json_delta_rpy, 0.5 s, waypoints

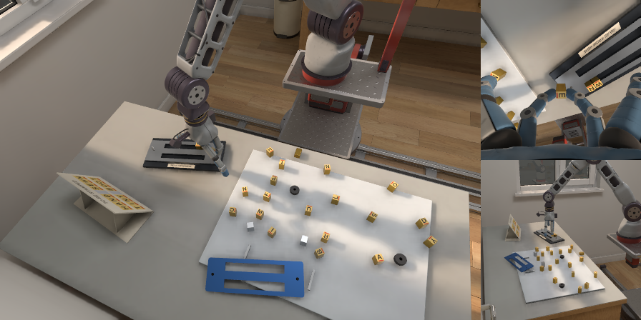R 781 -231 86, 0 0 -100, -36 -93 0, 126, tips 18 -98 131, 18 104 128, -18 15 149, -18 -15 149. Camera 1184 109 758, -50 -29 -82, -39 92 -8

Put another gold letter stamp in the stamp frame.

{"arm": {"position": {"x": -34.4, "y": -94.0, "z": -4.4}, "rotation": {"roll": -0.5, "pitch": -0.3, "yaw": -45.3}, "index": {"index_x": 0.0, "index_y": 0.0, "index_z": 0.6}, "middle": {"middle_x": 0.0, "middle_y": -12.0, "middle_z": -4.0}, "ring": {"ring_x": 0.0, "ring_y": 12.1, "ring_z": -4.0}}}
